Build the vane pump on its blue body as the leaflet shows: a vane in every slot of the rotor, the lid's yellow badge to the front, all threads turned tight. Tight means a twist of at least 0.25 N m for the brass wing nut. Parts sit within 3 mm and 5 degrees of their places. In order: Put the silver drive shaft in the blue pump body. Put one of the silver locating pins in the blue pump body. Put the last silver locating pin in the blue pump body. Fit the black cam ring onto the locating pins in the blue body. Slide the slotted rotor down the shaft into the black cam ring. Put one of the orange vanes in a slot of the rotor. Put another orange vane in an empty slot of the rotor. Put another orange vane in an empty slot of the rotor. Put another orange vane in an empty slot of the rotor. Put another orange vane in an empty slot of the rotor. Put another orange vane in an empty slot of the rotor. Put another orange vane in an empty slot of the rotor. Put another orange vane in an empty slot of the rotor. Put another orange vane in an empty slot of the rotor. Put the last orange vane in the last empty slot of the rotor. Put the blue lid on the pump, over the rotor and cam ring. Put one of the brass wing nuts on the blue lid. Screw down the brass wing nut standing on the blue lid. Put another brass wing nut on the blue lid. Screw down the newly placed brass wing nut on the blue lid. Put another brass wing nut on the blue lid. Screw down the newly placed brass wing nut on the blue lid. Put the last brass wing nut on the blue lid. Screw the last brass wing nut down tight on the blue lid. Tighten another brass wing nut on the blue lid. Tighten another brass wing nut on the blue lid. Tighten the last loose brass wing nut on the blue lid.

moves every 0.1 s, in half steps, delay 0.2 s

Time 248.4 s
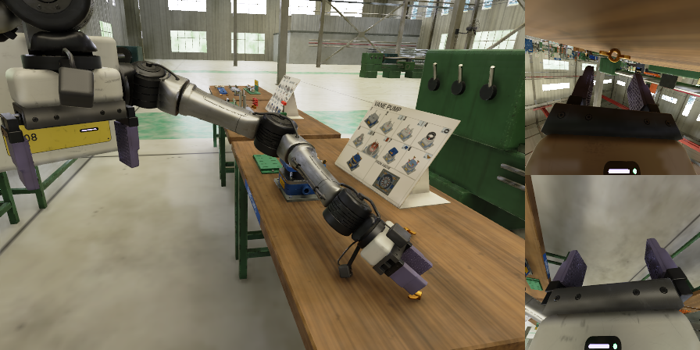C521 R450533338500600500428500430094e374499313 L579597374572550452556500583054e512552467

L500520500
L501516498
L501510498
hold
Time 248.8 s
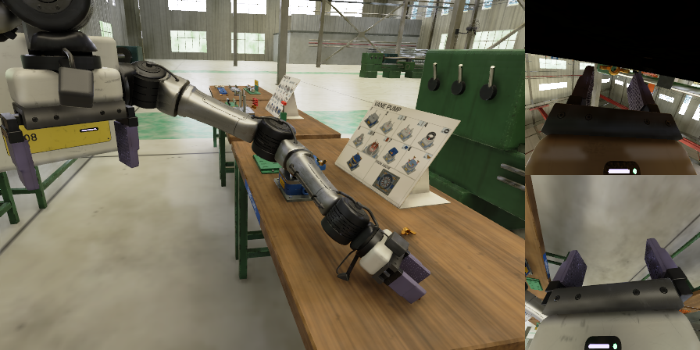C521 R450533338500600500428500430094e374499313 L579602374573550453554500584054e510555465

hold
L499500502501500498460
L499500502501500498460
L500500500500500500460
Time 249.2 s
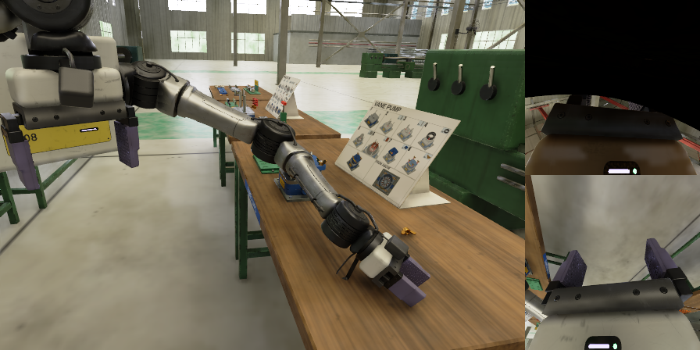C521 R450533338500600500428500430094e374499313 L579603373573550453554500584054e510556465

hold
L501500498500500500460
L500500500500500500460
hold
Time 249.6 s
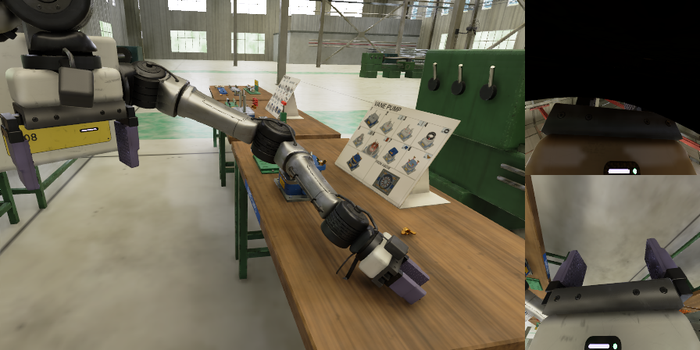C521 R450533338500600500428500430094e374499313 L579603373573550453554500584039e510556465

hold
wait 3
L500488500
L498472504499498502500
L492448521491492509500
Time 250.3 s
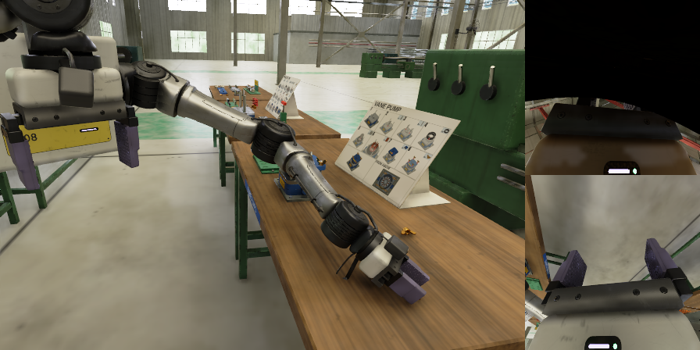C521 R450533338500600500428500430094e374499313 L579603373573550453554500584039e510556465

L484430541483484516500
L473420569472474526500
L463414589460466536500
L458414604456460541500
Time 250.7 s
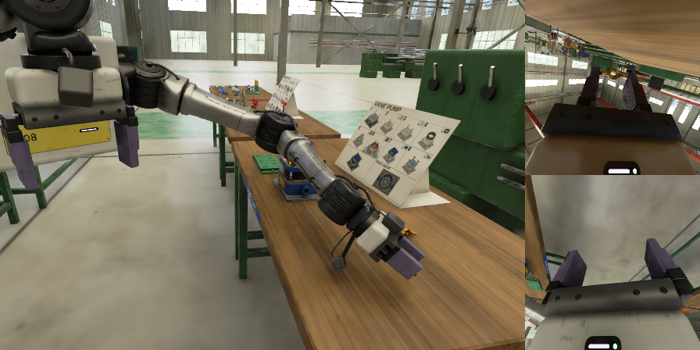C521 R450533338500600500428500430094e374499313 L576590380573552455546512588039e512551473

L456418610455456543500
L454438609455454543500
L454456609456452541500e480460606
L454478609457450542500
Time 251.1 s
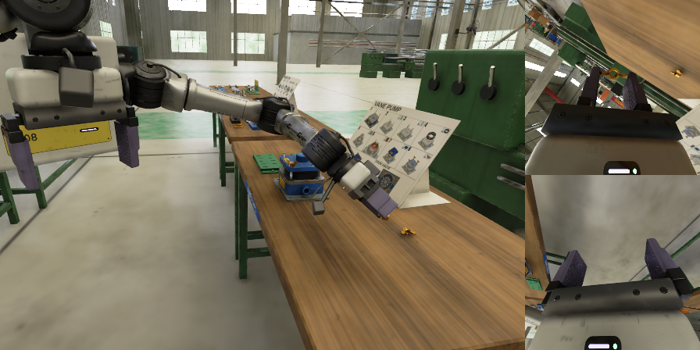C521 R450533338500600500428500430094e374499313 L567572402570558458509550586039e513545497

L454494609458450540500
L454502609458448540500
L453504611459446538500
L455504611460444536500
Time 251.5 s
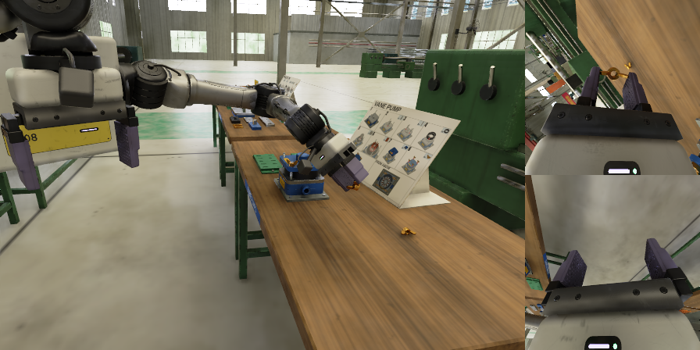C521 R450533338500600500428500430094e374499313 L555569428565567464458571556039e505534524

L456502610460444536500
L454502609461442534500
L453502611462442533500
L453504611462440533500
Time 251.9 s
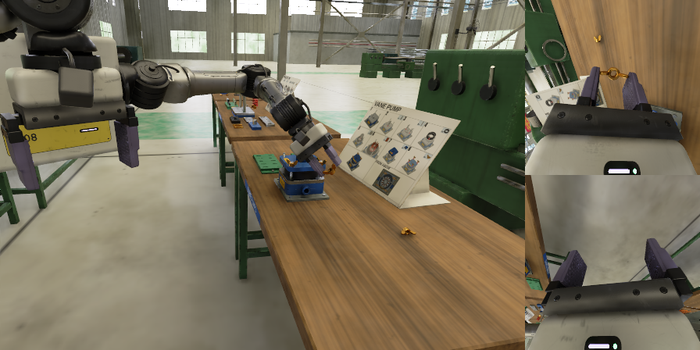C521 R450533338500600500428500430094e374499313 L545569452561573469425566510039e492519542

L453502611464438533500e418430558
L453502611465438530500e412442553
L454502609466438528500e408446547
L453504611466438528500e405452540
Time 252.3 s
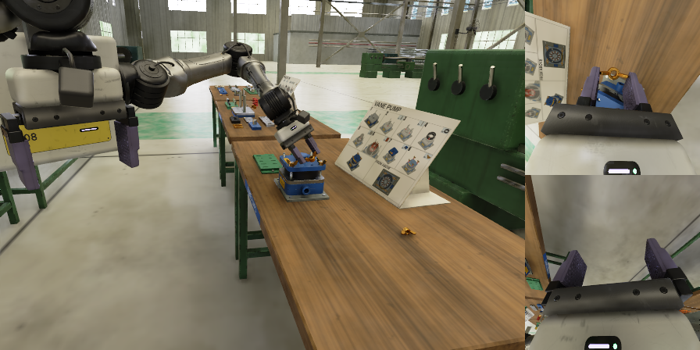C521 R450533338500600500428500430094e374499313 L536569473556579474419546464039e480506552

L454500609467436526500e403460535
L455500605471438524500e403466531
L459502598474442521500
L467510577480452517500
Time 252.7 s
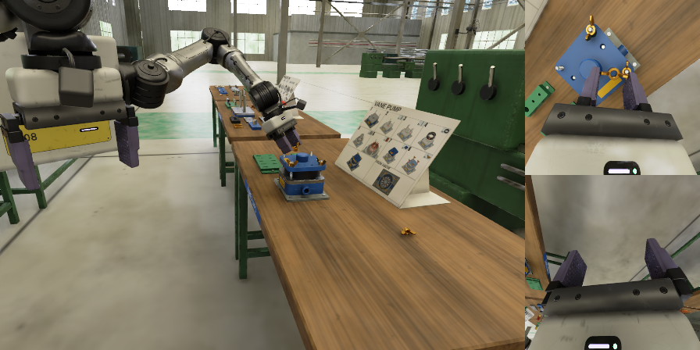C521 R450533338500600500428500430094e374499313 L526570496551584480441517421039e459495562

L478518554488466512500
L490526526493484505500
L496530509
L499520502
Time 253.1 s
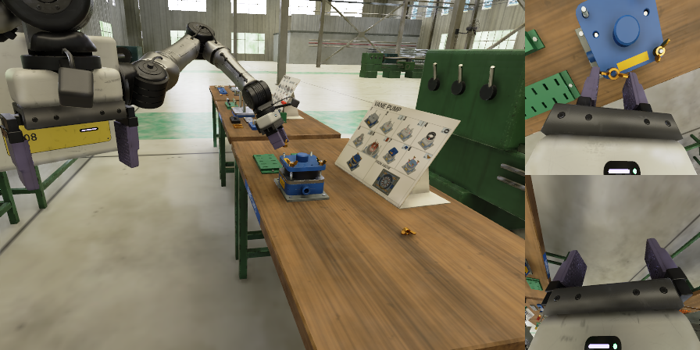C521 R450533338500600500428500430094e374499313 L520572511548586484467500406039e444491565

hold
hold
hold
hold
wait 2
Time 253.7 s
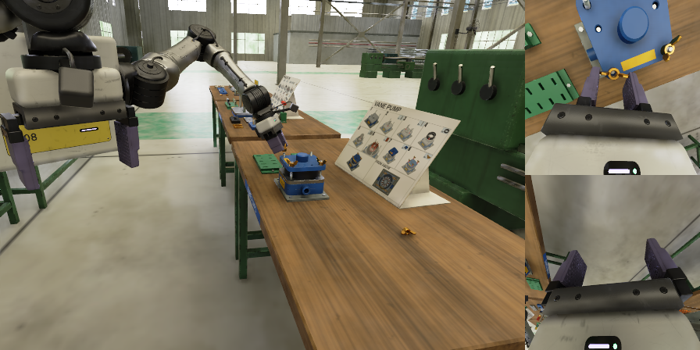C521 R450533338500600500428500430094e374499313 L519576512547587483467500405039e445493565

L500502500499498502500
L500504500
L502506501498500504500
L502506501498500504500
L501506498
L500508500499500502500
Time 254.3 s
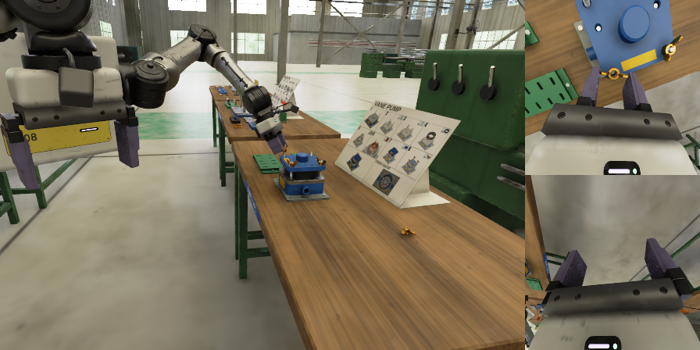C521 R450533338500600500428500430094e374499313 L520577512546587483468498405039e446493565

L500510500
L500512500
L500510500
L500506500
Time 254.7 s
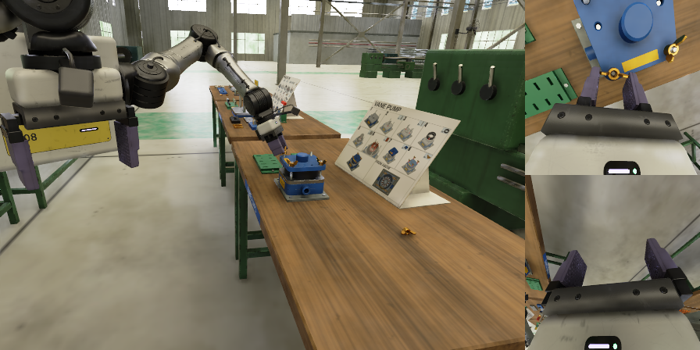C521 R450533338500600500428500430094e374499313 L520578512545588482468497405039e447494565

hold
hold
L500500500
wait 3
L500500500500500500510
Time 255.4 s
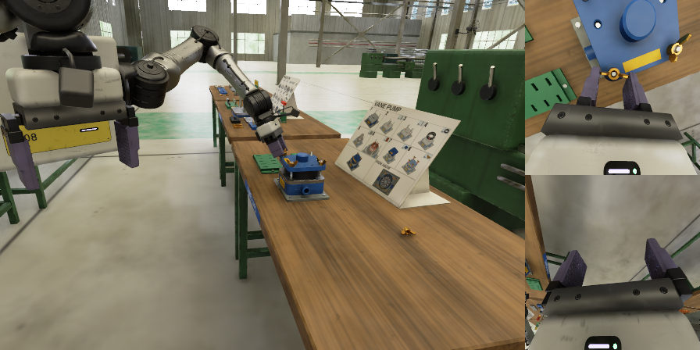C521 R450533338500600500428500430094e374499313 L520579512545588482468497405039e447494565

L500500500500500500508
hold
hold
hold
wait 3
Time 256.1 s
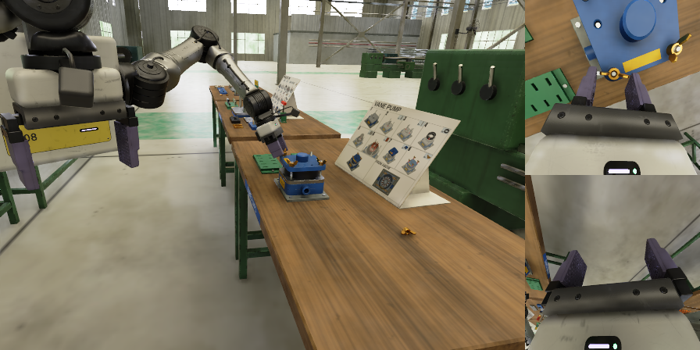C521 R450533338500600500428500430094e374499313 L519579512545588482468497405047e447494565

L500480500
L500462500500498500460
L500468500501494503460
L499482502503486508460
L497494505505464518500
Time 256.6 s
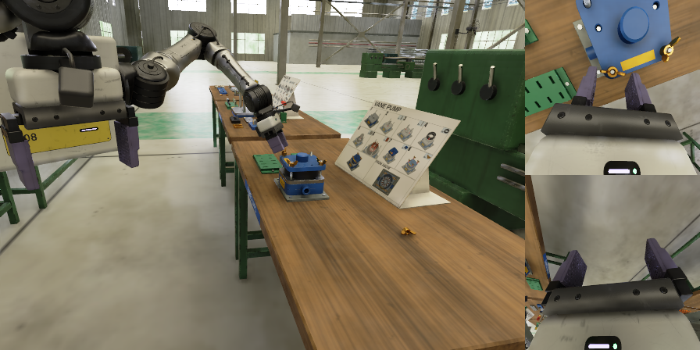C521 R450533338500600500428500430094e374499313 L519574512545588483469497405047e446492565

L496500507506444529500
L496502507503434535462
L493502505499430538500e543510490
L491502505493430537500
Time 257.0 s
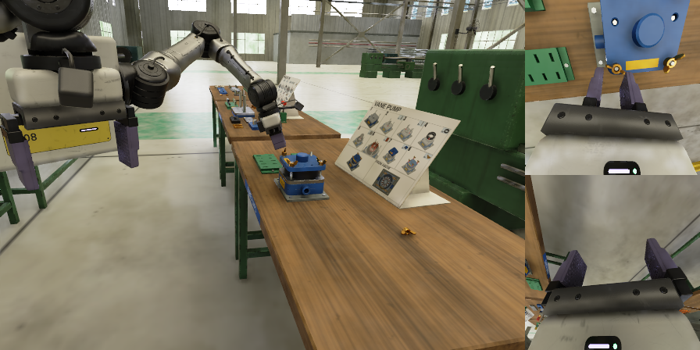C521 R450533338500600500428500430094e374499313 L519573513529596500507498400020e452490562

L492502503490434535500
L495502502491448527500
L497504501492466516500
L497514501496482509500
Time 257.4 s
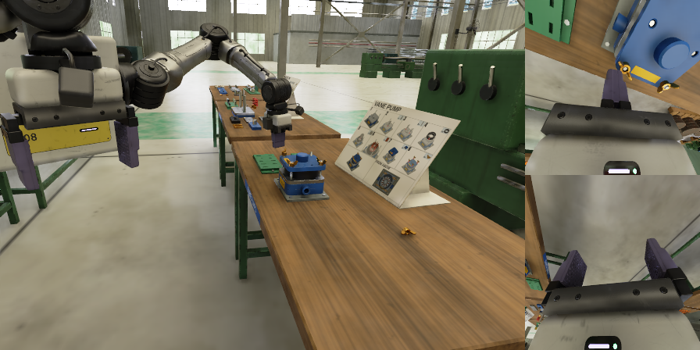C521 R450533338500600500428500430094e374499313 L517574514504600502553500415000e459492560

L497524501
L498518499
L501506498
hold
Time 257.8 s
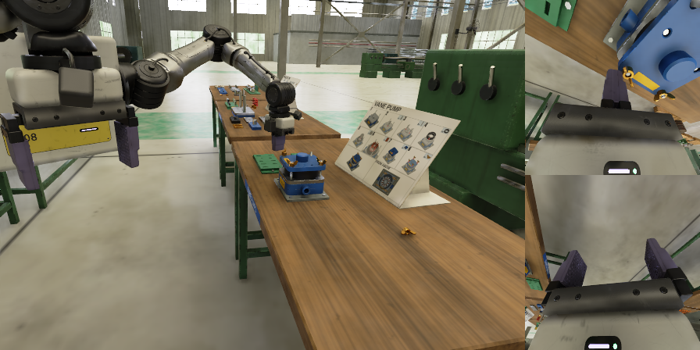C521 R450533338500600500428500430094e374499313 L517577514499600500560500420000e461493560

hold
L523498516
L545496526499500497500
L548496519
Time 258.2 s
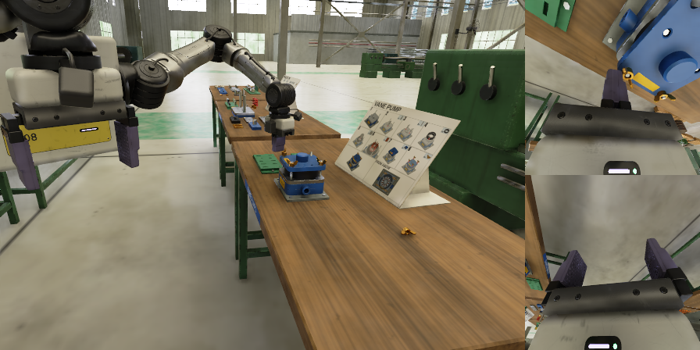C521 R450533338500600500428500430094e374499313 L517577514500600500559500419000e461493560

L540498500
L533502478
L527500467
L515500460500500500500
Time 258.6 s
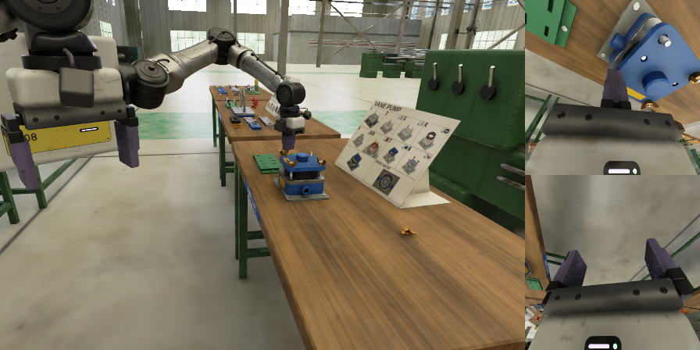C521 R450533338500600500428500430094e374499313 L526577517500600500559500419000e465496559

L495500460e512514497
L470500461
L454502462
L452502470
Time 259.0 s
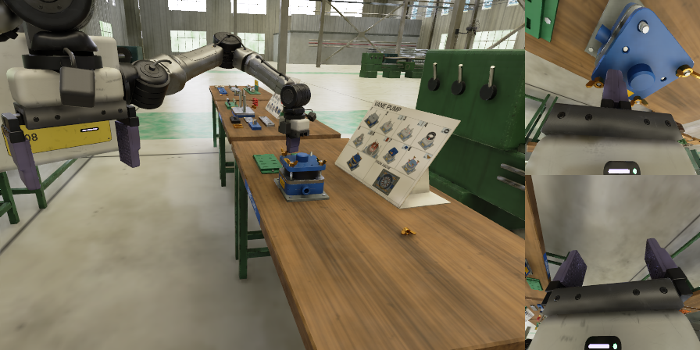C521 R450533338500600500428500430094e374499313 L527577508500600500559500419000e469499557

L459500489
L463500513
L466500528
L478500536
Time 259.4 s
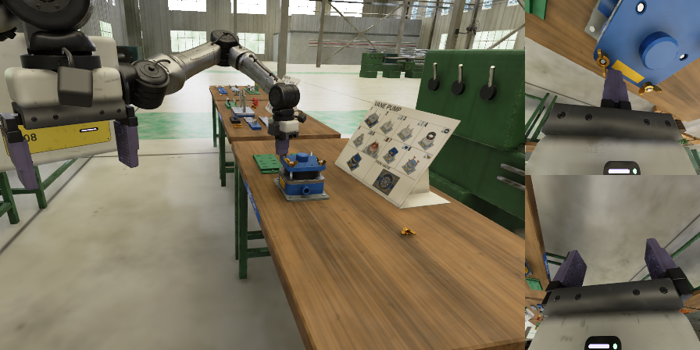C521 R450533338500600500428500430094e374499313 L518577505501600500559500419000e466496558

L494500539
L517500542
L538500541
L547500536
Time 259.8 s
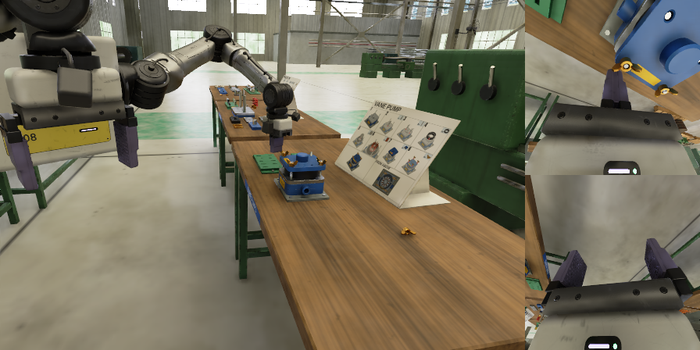C521 R450533338500600500428500430094e374499313 L515577511500600500559500419000e461493560

L547498523
L539500501e522520495
L533502483e525522494
L526500470
